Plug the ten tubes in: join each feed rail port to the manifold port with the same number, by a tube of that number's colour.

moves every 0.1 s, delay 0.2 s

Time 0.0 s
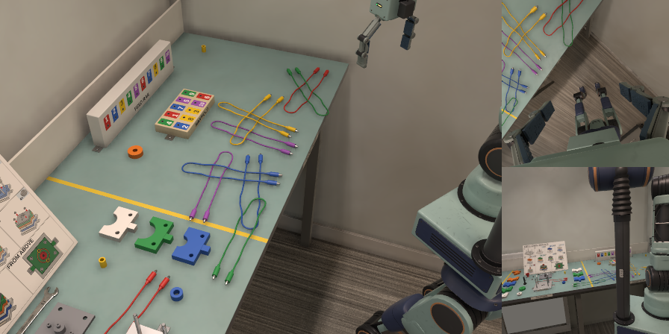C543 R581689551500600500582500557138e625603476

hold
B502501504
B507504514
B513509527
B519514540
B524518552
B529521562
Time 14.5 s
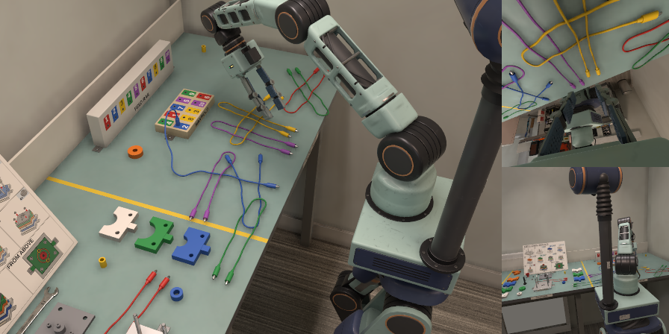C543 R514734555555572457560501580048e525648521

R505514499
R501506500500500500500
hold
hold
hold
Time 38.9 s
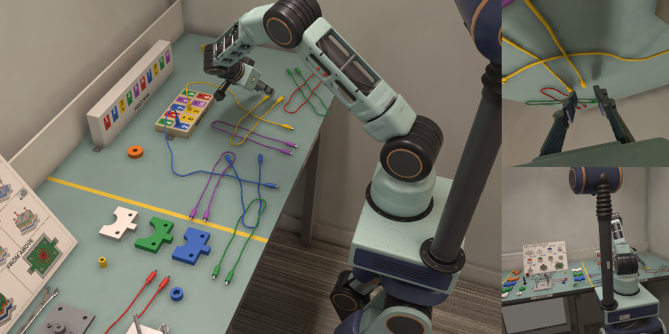C543 R507744593543571556421500561028e519638502

R500509500
R500504500
hold
hold
R500501500500500500478
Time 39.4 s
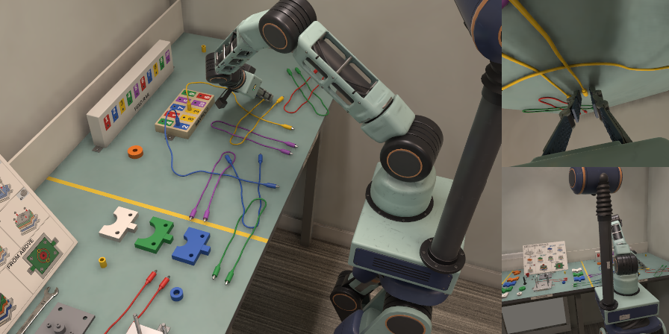C543 R507749593543571556420500560022e517641503

hold
hold
hold
hold
hold
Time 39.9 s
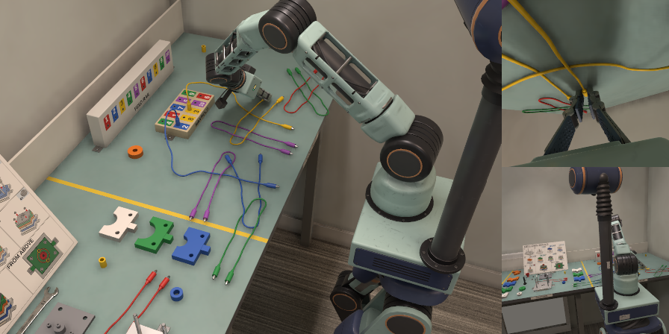C543 R506749593543571556420500560011e517641503

hold
hold
R499493500
R498484499500500501500
R492473496501502504500
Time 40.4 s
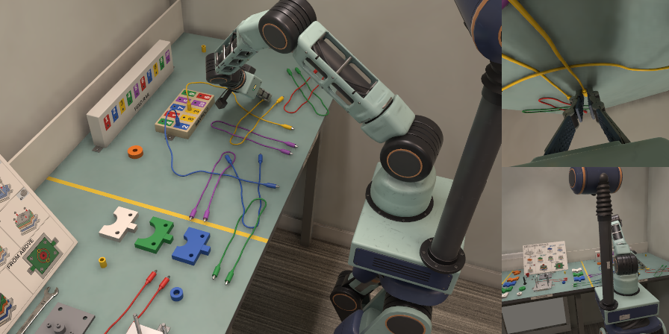C543 R506748593543571556420500560011e518640502

R486466492501504509500
R479463488502508518500
R475465485503512526500
R472469484502515531500
R469473483501516532500
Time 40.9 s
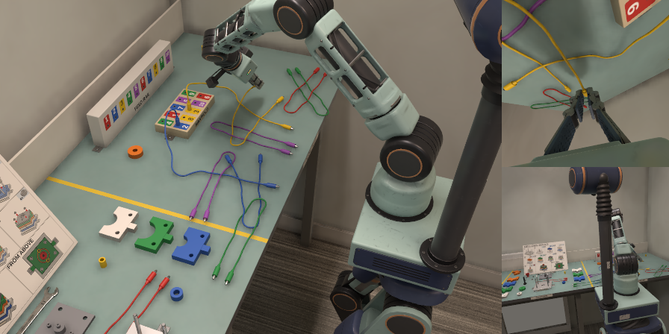C543 R498730588529578555431478569011e527627497

R468476483499516531500
R466478481498516531500
R466482481496517531500
R465486480494517531500
R463490480493517531500
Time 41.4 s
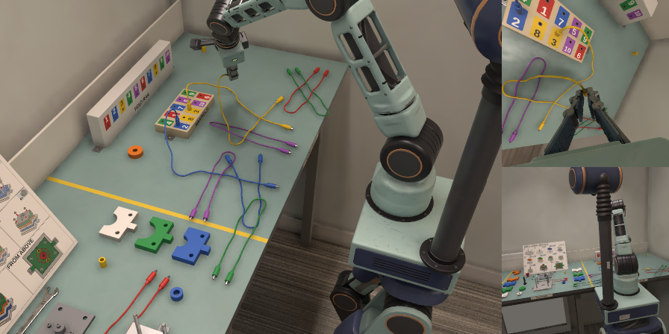C543 R480717578495588548478452585011e540616490

R463495480491516530500
R462502480490516529500
R463509480488516529500
R466518481486515529500
R473527485486513527500
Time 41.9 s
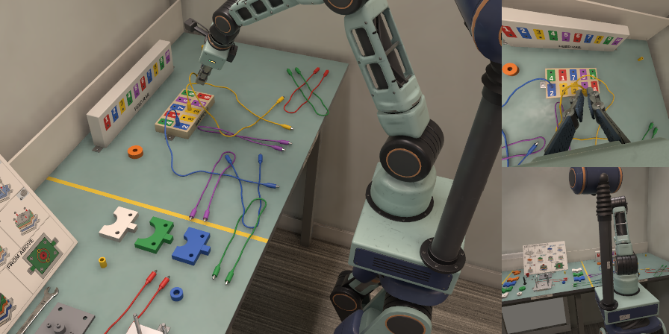C543 R460716566460583539530471591011e545613490

R485536492489510520500
R496539498493506512500
R500531499496502506500
R501520499
R501510499
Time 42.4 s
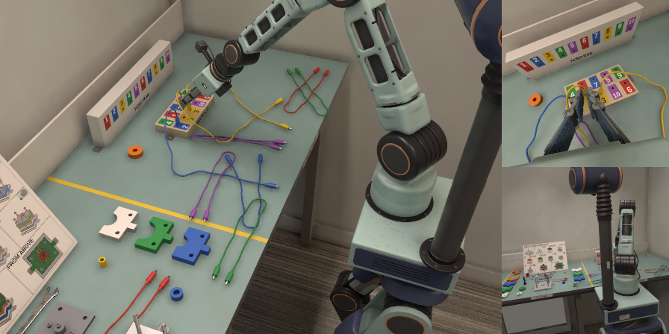C543 R452733562442574534550500587011e547619507

hold
hold
hold
hold
R500502500
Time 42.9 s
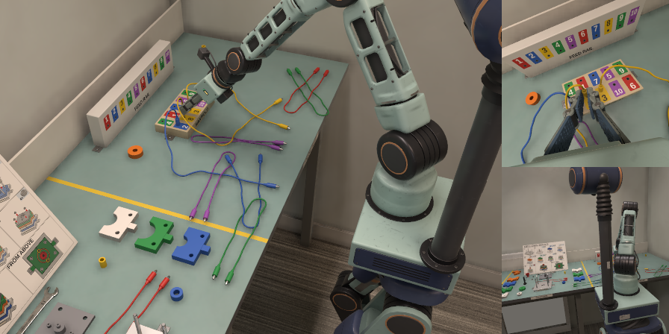C543 R452735562441574533550500587011e547621509

R499504501
R499505501
R500504500
R500503500
R500504500
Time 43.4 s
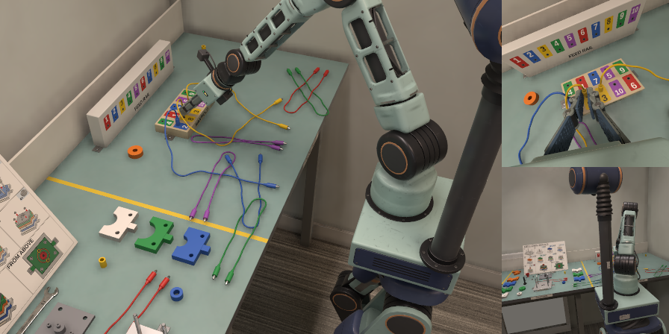C543 R452737562441574533550500587011e546622510

R500505500500500499500
R501507499
R501508499499500499500
R501509499498500498500
hold
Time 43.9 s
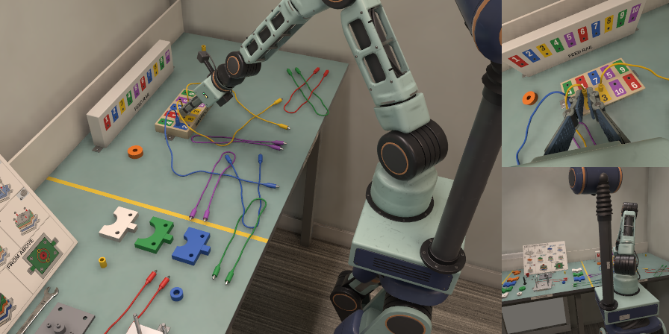C543 R452738562441573534550500587011e546622510

hold
R502511499
R502512499
R502514499
R501513499498500497500
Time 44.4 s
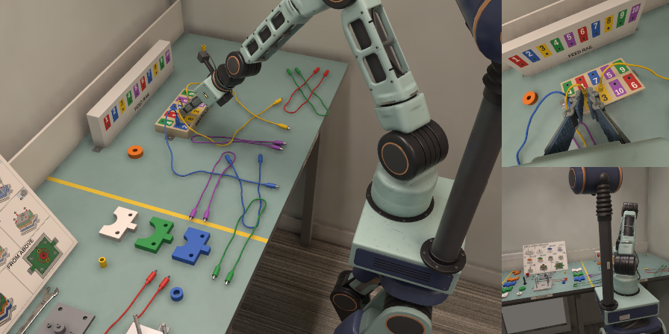C543 R452738562441574534550500587011e546622511

R501513499
hold
hold
R502515499
R502517499497500497500
R503521498
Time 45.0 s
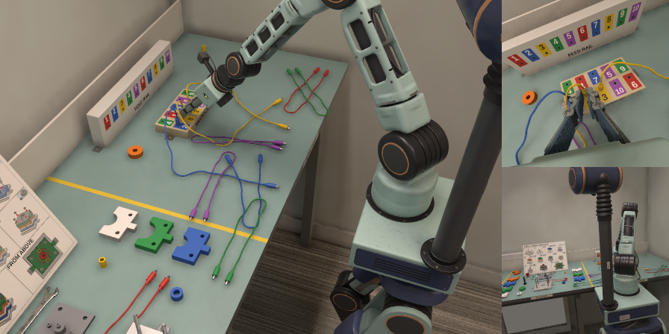C543 R452738562441574534550500587011e545623511

R503525498497500496500
R503527498496500495500
R503527498
R504526497
R504524497496500495500
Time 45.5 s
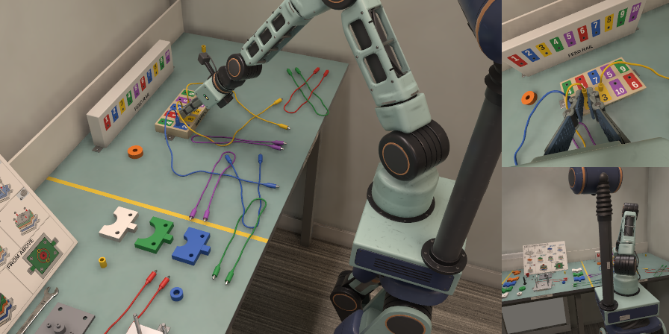C543 R452739562441573534550500587011e545624512

R503518498497500496500
R502511499498500497500
R501505499499500498500
R501501499499500499500
R501500500
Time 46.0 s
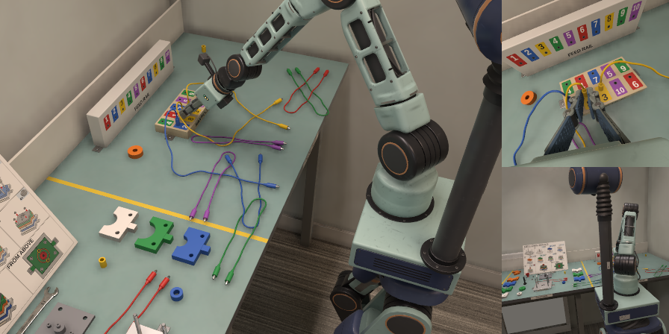C543 R452739562441573534550500587011e546623512

hold
R501500500500500500500
hold
hold
R502508498499500498500
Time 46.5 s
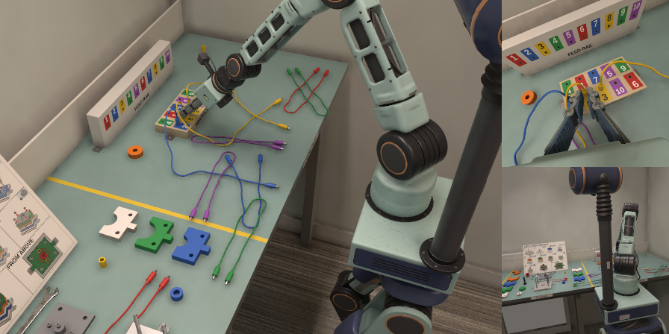C543 R452739562441573533549500587011e546623512

R504515497497500496500
R505520496
R506524496496500495500
hold
R504524497
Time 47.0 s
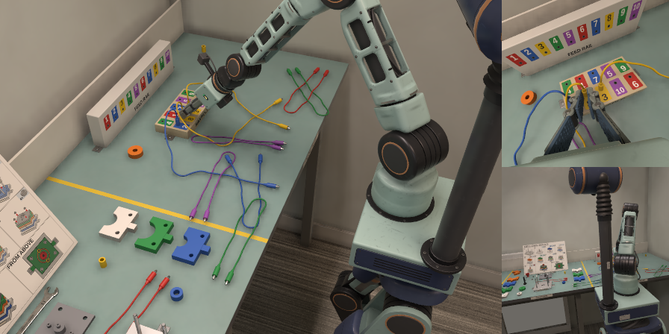C543 R452739562441573534550500587011e545623512

R503524498
R502524498
R501524499
hold
hold
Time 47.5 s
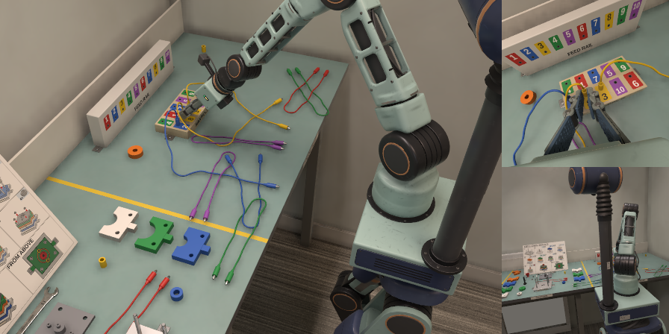C543 R452740562441574533550500587011e545624512

R501522499
R501516499497500496500
R501509499499500498500
R501504500500500499500
R500499500500500500500
R500498500
hold
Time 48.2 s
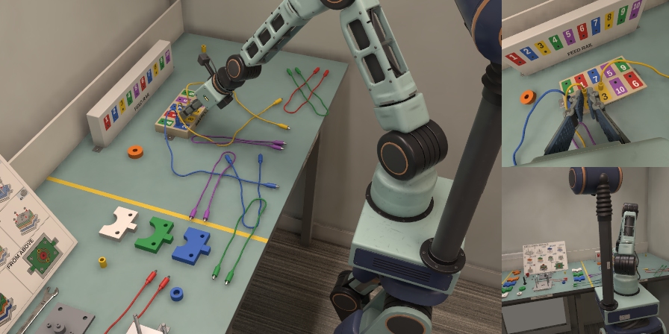C543 R452740562441574534550500587011e546623512

hold
R500500500
hold
hold
hold
R500500500500500500511
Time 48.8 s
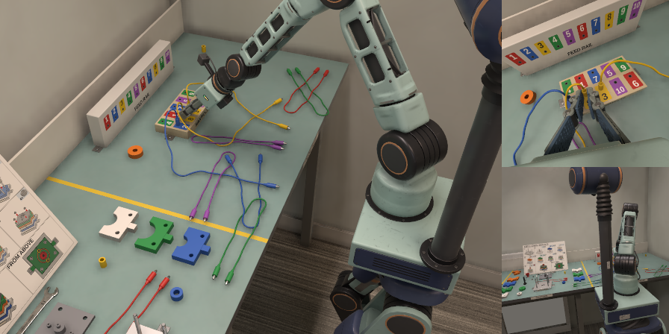C543 R452740562441574533550500587011e545623512

hold
hold
hold
R501498499
R502491499
R503480499
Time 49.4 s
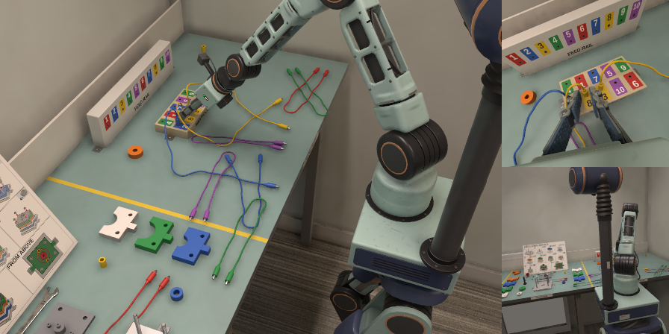C543 R452740562441574533550500587022e546623511

R505468498498499499500
R506458497495498496500
R506449498491495492500
R508445495489493487500
R517450494489493481500
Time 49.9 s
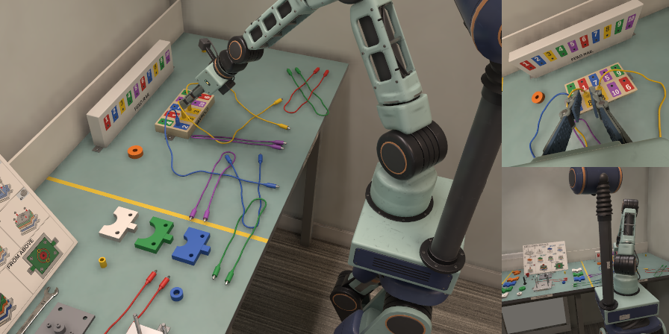C543 R455723561444578528547502588022e553615503

R526462491490493476500
R538482488491494473500
R545501487493494472500
R547512487493494471500
R545518486492494470500
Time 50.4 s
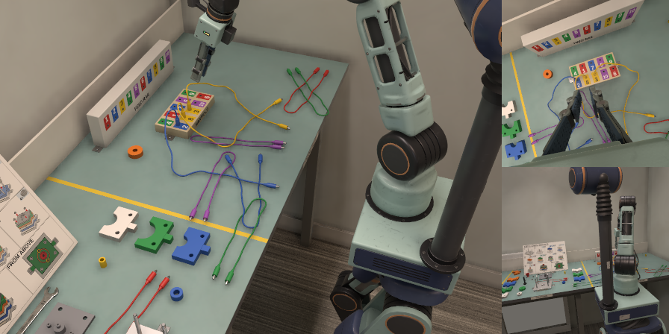C543 R469704557477597508537502593022e551614499

R542523487492494470500
R540528487492494470526
R538531486491494470500
R536534487491495470500
R535537488492495471500
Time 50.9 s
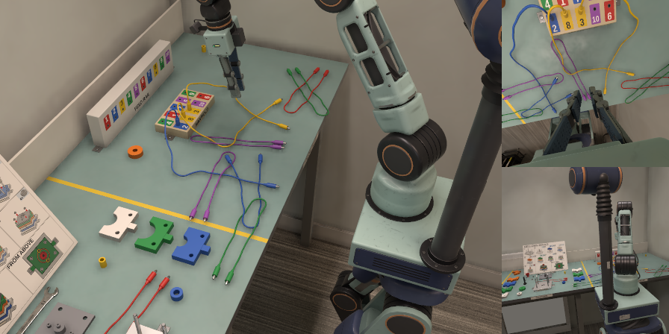C543 R490714551525597496527497596022e541621504

R533540488492495475500
R528538490495497483500
R522533493497499490500
R512524495
R504516498
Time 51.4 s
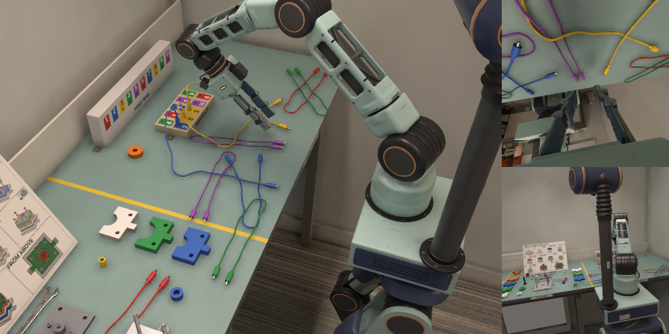C543 R510735544568572488518500598048e524640511

hold
hold
R500500500
hold
R500500500500500500474
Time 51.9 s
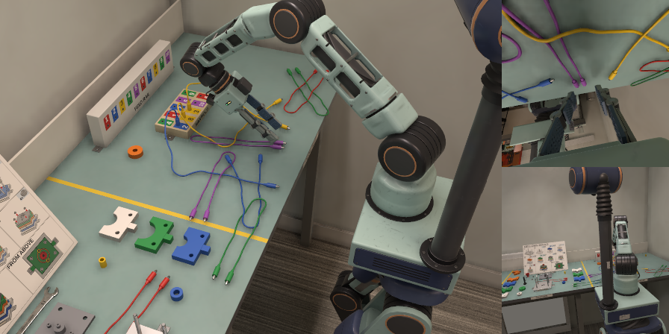C543 R512741543570571487518500598048e523641512

hold
hold
hold
hold
hold
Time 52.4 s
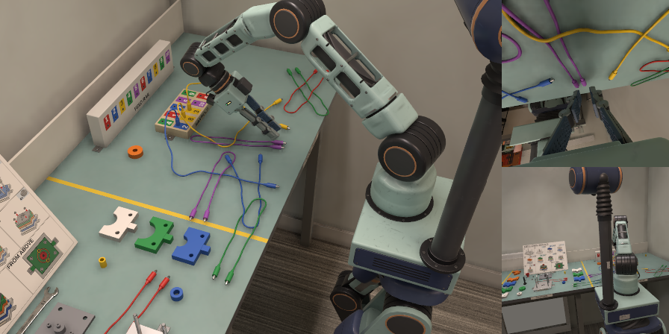C543 R512741543570571487518500598022e523641512

R501500500
R505501499500499500500
R512502498500498500500
R519505497500497500500
R519508497
R511512498500499500500
R504513500e500505505
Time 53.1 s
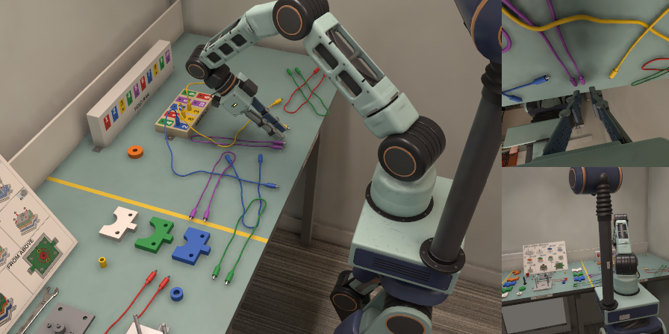C543 R518743542570571490515500599022e525638511

R501511500
R499506500
R496503500
R494502501
R492501501
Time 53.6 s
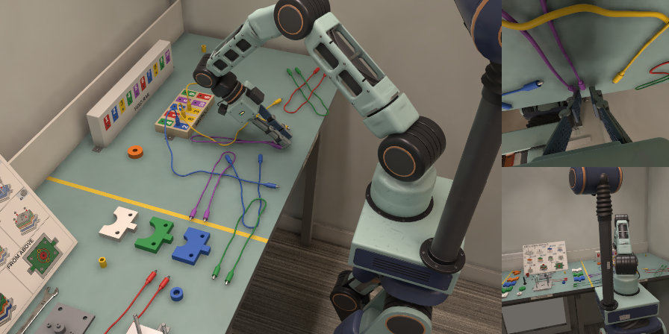C543 R520748542570571490514500599022e525640513

R488501502
R488502502
R489503502
R491504501
R493504501
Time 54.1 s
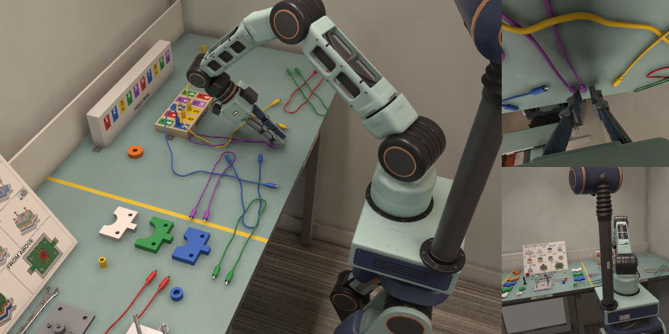C543 R515748543571570490514500599022e522643513

hold
R496504500
hold
hold
R497502500501500501478
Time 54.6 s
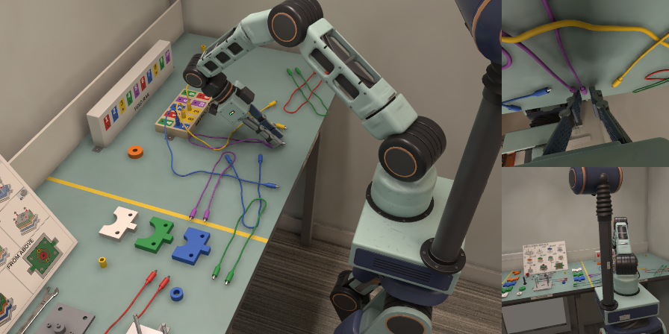C543 R514748543571570490514501599022e522644513

R497501500
hold
hold
hold
hold
hold
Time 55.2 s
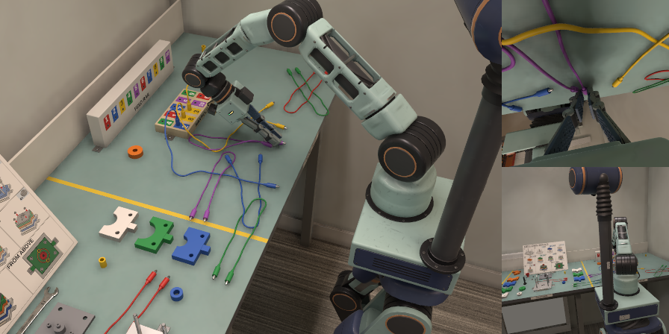C543 R513748543570570490514500599011e522644513

R499499502
R500498504
R501498507
R502499510
R501501508
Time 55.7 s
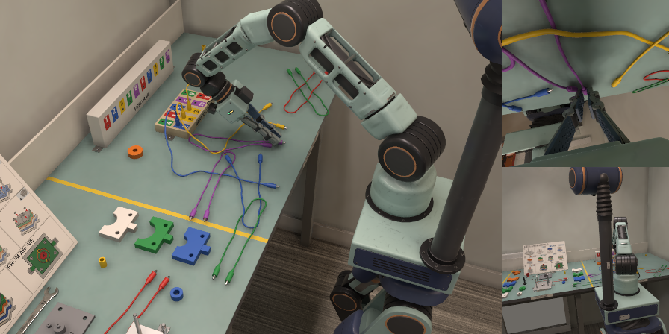C543 R513747544570571490514500599011e522644513

R501503505
hold
hold
hold
R500501500500500500511
